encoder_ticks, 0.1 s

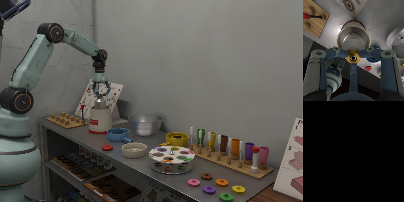R joints -9 17 90 -2 63 92, 486 73 222, 0 0 -100, 13 -99 0, 28, tips 0 -22 132, 19 11 132, -19 11 132. Torso joints 214. Base. Camera -517 -1433 567, 68 71 -20, 72 -69 1
1950,2238,3074,2030,2767,3092,28,0,-22,132,19,11,132,-19,11,132,214,0,0,2048

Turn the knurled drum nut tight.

1950,2238,3074,2030,2767,3382,13,0,-7,122,-1,-1,117,1,-2,116,214,0,0,2048
